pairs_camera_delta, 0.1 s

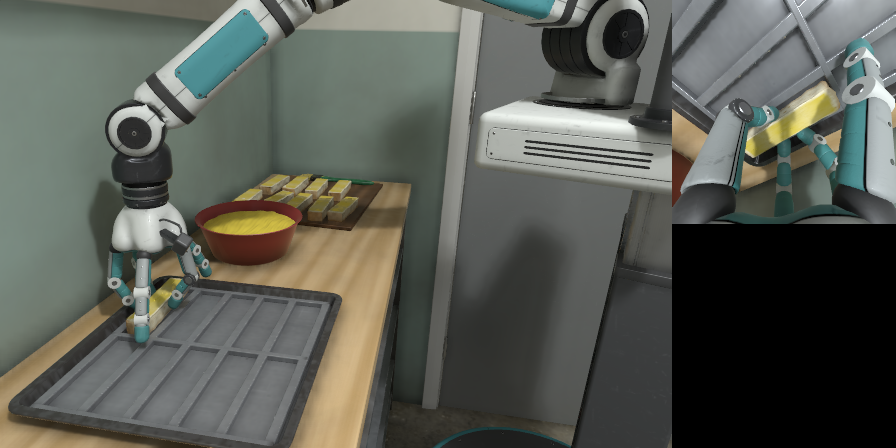R -265 110 726, -2 94 35, -98 -8 16, 32, tips 0 -23 146, 97 -32 141, 14 20 146, -14 20 146, -96 -32 141. Base. Camera 1205, 2 -94 -34

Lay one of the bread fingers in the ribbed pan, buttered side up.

position x=+1 y=+3 z=+1 rotation rx=+0.0 ry=+0.1 rz=+0.1 grip=+1 thumb thumb_x=+0 thumb_y=-1 thumb_z=+0 index index_x=+0 index_y=+0 index_z=+0 middle middle_x=+1 middle_y=+1 middle_z=+0 ring ring_x=+0 ring_y=-1 ring_z=+0 little little_x=-1 little_y=+0 little_z=+0 | base forward=+0 left=+0 turn_left=+0.0
